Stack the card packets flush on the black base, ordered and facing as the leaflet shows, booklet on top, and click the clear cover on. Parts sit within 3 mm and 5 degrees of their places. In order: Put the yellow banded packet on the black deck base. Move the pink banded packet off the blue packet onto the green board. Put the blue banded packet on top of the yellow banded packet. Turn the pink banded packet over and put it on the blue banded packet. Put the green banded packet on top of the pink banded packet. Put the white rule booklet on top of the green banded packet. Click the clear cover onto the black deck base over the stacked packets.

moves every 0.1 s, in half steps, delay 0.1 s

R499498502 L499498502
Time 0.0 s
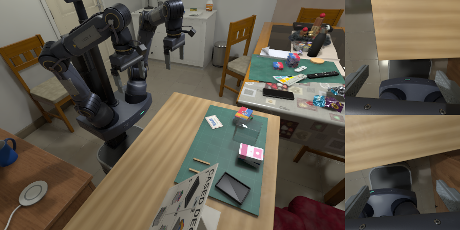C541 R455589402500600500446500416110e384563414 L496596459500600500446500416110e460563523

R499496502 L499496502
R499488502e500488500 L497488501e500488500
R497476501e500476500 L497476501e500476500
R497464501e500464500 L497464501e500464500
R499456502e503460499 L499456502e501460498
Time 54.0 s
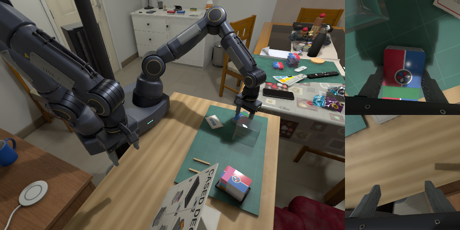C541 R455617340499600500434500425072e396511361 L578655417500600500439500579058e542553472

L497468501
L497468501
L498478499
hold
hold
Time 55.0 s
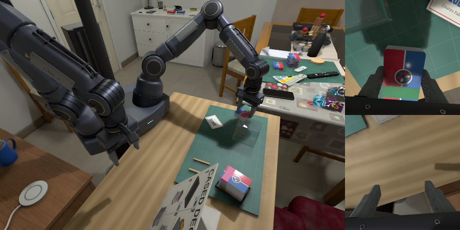C541 R455617340499600500434499425072e396511361 L578643417500600500438500579057e538547473

L480396455500474500500e475460481
L472402438500464500500
L466412417500454500500
L461430407500448500500
L458448397500442500500
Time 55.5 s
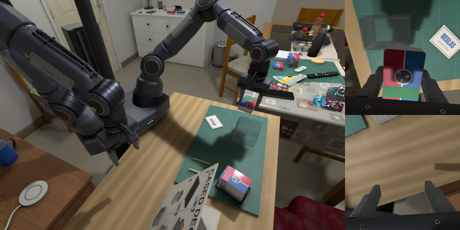C541 R455617340499600500434499425072e396512361 L572619401500600500417500556057e532538466

L456462393500438500500
L454474389500436500500
L453484387500434500500e509514415
L454496389498434499500e507520411
L453506387498432499500e501524405
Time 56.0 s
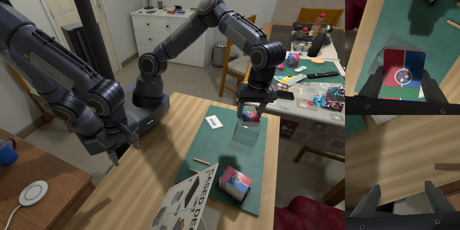C541 R455617340499600500434499425072e396511361 L561611372500600501400500503057e533538446

L454516389498434499500
L455524388498436499500
L456536393500438500500
L458544397500440500500
L464558411498446499500
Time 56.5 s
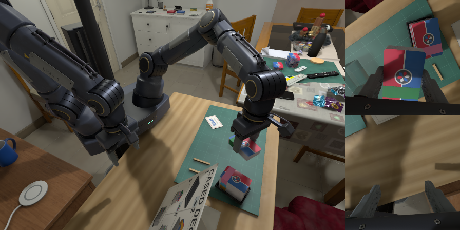C541 R455617340499600500434500425072e396511361 L550618343500600501415500448057e531545420

L469568424498454499500
L481562453498470499500
L490548476498484499500
L496526495
hold
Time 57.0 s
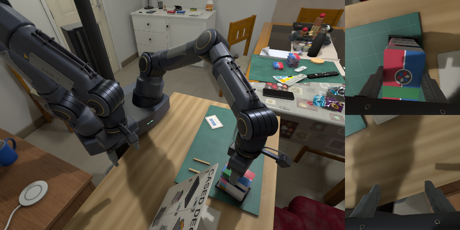C541 R455617340500600500434500425072e395511361 L544633329501600501434501425057e527556403

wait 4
L501496503
hold
hold
L501498503
hold
hold
L498504503
